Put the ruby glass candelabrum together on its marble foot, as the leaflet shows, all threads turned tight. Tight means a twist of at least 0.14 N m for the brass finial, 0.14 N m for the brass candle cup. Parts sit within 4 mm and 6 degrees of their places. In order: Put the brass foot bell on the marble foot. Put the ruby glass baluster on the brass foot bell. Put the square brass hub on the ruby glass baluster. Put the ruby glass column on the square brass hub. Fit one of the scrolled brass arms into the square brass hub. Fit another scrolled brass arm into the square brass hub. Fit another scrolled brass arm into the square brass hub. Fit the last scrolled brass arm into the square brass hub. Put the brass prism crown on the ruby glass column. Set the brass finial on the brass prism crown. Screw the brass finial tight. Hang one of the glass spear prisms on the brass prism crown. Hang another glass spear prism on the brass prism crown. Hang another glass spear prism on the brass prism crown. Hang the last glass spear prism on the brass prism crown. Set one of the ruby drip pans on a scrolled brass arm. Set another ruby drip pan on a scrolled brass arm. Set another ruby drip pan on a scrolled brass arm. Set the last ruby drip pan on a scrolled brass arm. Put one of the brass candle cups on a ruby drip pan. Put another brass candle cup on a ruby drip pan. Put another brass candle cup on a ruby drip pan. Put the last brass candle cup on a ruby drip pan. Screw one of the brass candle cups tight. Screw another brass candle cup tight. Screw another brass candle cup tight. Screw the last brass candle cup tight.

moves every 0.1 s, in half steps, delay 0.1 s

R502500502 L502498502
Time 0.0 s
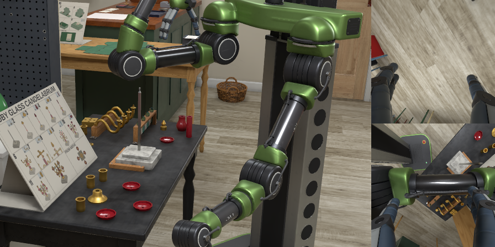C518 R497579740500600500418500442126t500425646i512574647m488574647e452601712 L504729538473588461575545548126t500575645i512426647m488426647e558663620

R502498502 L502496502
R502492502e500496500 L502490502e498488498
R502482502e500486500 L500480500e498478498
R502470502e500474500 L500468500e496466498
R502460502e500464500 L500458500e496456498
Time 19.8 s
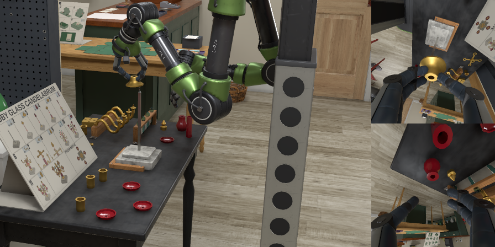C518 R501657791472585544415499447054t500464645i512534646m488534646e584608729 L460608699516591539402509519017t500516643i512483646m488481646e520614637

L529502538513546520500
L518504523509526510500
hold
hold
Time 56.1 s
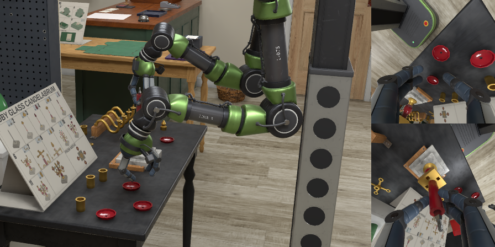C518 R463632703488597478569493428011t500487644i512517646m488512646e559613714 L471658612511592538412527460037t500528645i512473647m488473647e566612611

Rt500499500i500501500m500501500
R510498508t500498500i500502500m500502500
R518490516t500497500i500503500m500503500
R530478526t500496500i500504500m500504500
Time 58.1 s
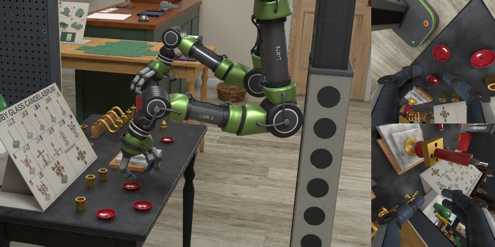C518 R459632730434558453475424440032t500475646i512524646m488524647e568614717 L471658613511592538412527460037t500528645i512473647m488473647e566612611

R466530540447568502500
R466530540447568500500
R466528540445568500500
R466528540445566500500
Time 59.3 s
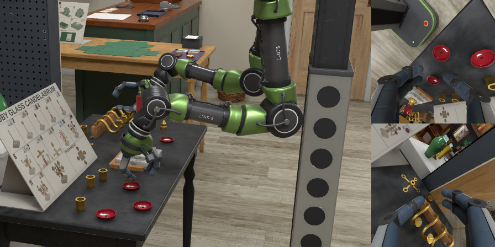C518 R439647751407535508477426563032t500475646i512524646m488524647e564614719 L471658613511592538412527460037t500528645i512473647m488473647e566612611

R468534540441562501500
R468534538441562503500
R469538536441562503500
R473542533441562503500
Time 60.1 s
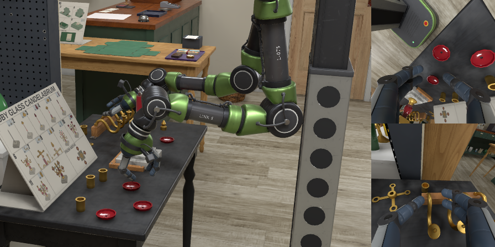C518 R430662763425552540536482591032t500475646i512524646m488524647e555613722 L471658613511592538412527460037t500528645i512473647m488473647e566612611

R499536504
hold
R502504500
hold
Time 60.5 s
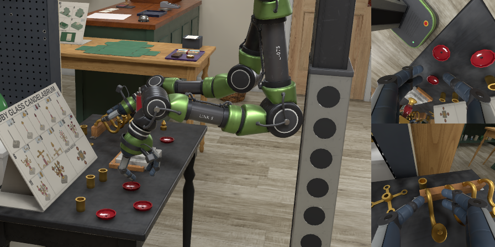C518 R429666764427554542541486590032t500475646i512524646m488524647e554612723 L471658613511592538412527460037t500528645i512473647m488473647e566612611

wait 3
R502498498
hold
hold
R500512498t500502499i500499500m500498499
R499526496t500508498i500495499m500493498
R499538496t500502500i500499500m500498500
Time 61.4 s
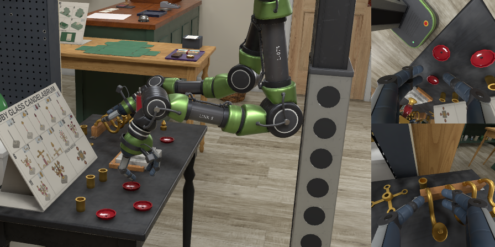C518 R429667763427554542541486590031t500476645i512524646m488523646e554612723 L471658613511592538412527460037t500528645i512473647m488473647e566612611

R500540498t500508498i500494499m500494499
R502538498t500499501i500499501m500500501
R502530500t500504499i500497499m500497499
R502520500t500497502i500501501m500502501
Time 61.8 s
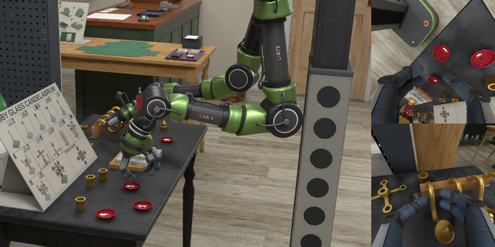C518 R429674763427554542541486590021t500481644i512520646m488519646e552612724 L471658613511592538412527460037t500528645i512473647m488473647e566612611

Rt500497501
Rt500497501i500501501
hold
hold
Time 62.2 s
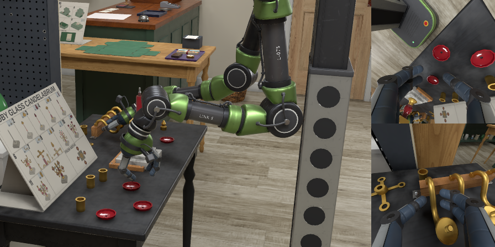C518 R429676763427554542541486590025t500479646i512521647m488520647e551612724 L471658613511592538412527460037t500528645i512473647m488473647e566612611

Rt500505500i500495500m500495500
hold
Rt500505500i500495500m500495500
Rt500505500i500495500m500495500
Rt500505500i500495500m500495500
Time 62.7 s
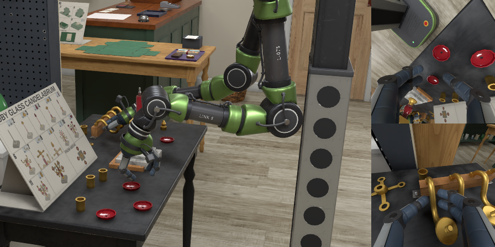C518 R429676763427554542541486590014t500484646i512515647m488515647e551612724 L471658613511592538412527460037t500528645i512473647m488473647e566612611

Rt500505500i500495500m500495500
Rt500505500i500494500m500494500
Rt500501500i500499500m500499500
Rt500507497i500495498m500495498
Rt500513493i500490495m500490495
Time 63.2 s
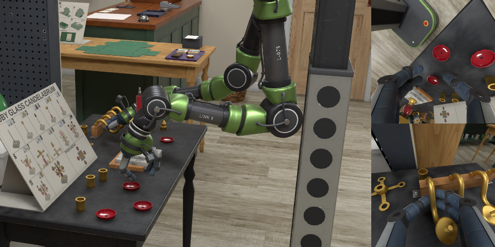C518 R429676763427554542541486590008t500487646i512512647m488512647e551612724 L471658613511592538412527460037t500528645i512473647m488473647e566612611

Rt500518491i500486494m500486494
Ri500487494m500487494
R504488499i500487494m500487494
R504472499
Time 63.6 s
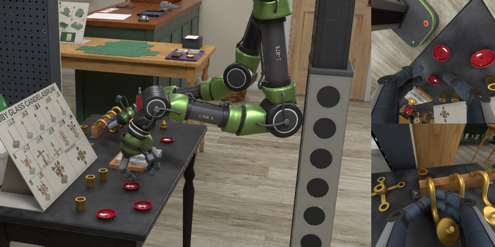C518 R429676763427554542541486590005t500489645i512511647m488511646e551612724 L471658613511592538412527460037t500528645i512473647m488473647e566612611

R504456499
R505446497
R517438484
R535430465502502502500
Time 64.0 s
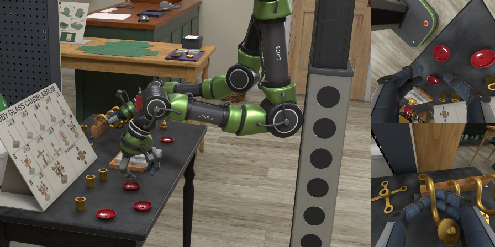C518 R430668763427554542541486590005t500489645i512511646m488511646e554612722 L471658613511592538412527460037t500528645i512473647m488473647e566612611

R557428442
R575426424
R587430411500502500500
R594436405
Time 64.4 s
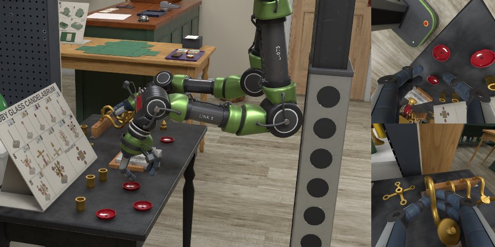C518 R440657752427553543542485589005t500489645i512511646m488511646e570614716 L471658613511592538412527460037t500528645i512473647m488473647e566612611

R595442403500500498500
R597448400500500498500
R597450400499500496500
R596450399
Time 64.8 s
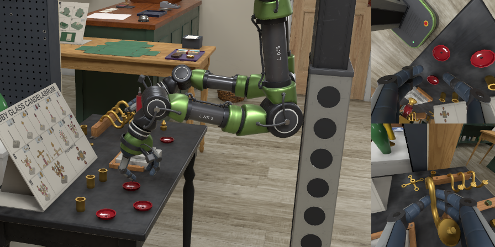C518 R456648735428555543542485589005t500489645i512511646m488511646e589612712 L471658613511592538412527460037t500528645i512473647m488473647e566612610

R596450399499500496500
R596452397
R595456395498498498500
R592458391498498498500
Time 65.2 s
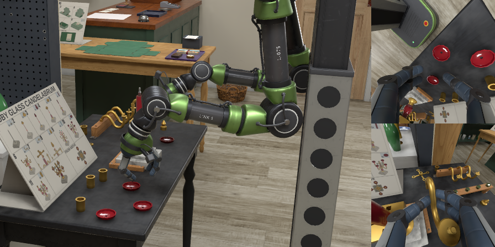C518 R472640718429556543542484589005t500489645i512511646m488511646e604608719 L471658613511592538412527460037t500528645i512473647m488473647e566612610

R582466391498498500500
R566476391498498502500
R540494411499498504500
R506514445
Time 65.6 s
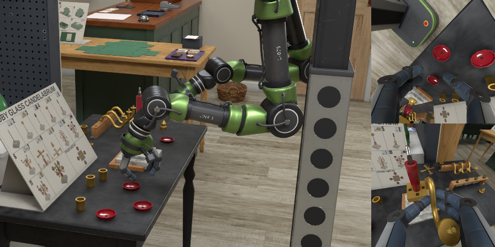C518 R484636701428556542541485590005t500489645i512511646m488511646e606605736 L472658613511592538412527460037t500528645i512473647m488473647e566612611

R488522476
R486518493
hold
hold
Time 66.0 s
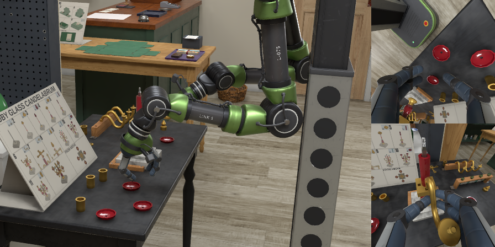C518 R482639698428556542541486590005t500489645i512511646m488511646e603606736 L471658613511592538412527460037t500528645i512473647m488473647e566612611

hold
R494506499502502498500
R488514501503506495500
R488514501
hold
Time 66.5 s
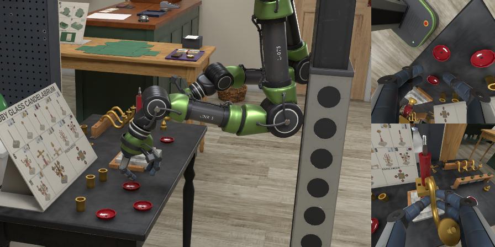C518 R481640698430556543542484589005t500489645i512511646m488511646e601607734 L472658613511592538412527460037t500528645i512473647m488473647e566612611

hold
hold
hold
R502502498
R502506498
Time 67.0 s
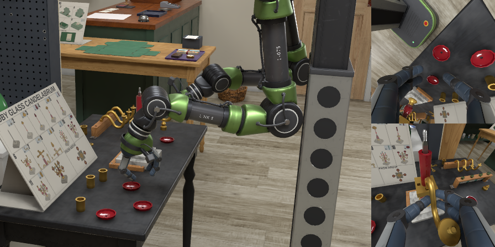C518 R480641698430557544543484589005t500489645i512511646m488511646e600607734 L472658613511592538412527460037t500528645i512473647m488473647e566612611

R502512498502500500500
R502514500
hold
hold
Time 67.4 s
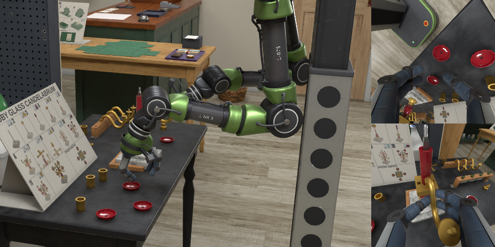C518 R480643698430556545543483589005t500489645i512511646m488511646e600607734 L471658613511592538412527460037t500528645i512473647m488473647e566612611

hold
hold
R502506500
R502514500498502498500
R502520500
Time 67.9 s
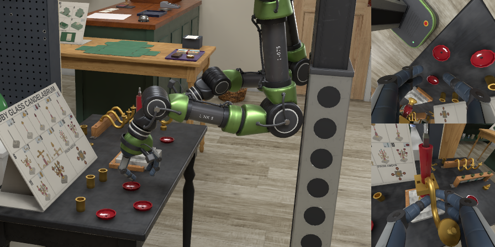C518 R480644698431556545543483589005t500489645i512511646m488511646e600607734 L471658613511592538412527460037t500528645i512473647m488473647e566612611

R502522500
hold
R502508500t500515493m500486494
hold
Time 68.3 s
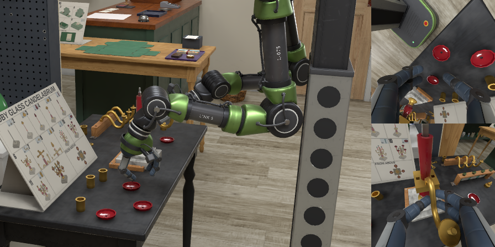C518 R480647698431557545544483588005t500489645i512511646m488511646e600608734 L471658613511592538412527460037t500528645i512473647m488473647e566612611

hold
hold
Rt500512495i500490496m500489495
Rt500504499i500497499m500496499
Rt500499500i500501500m500501500
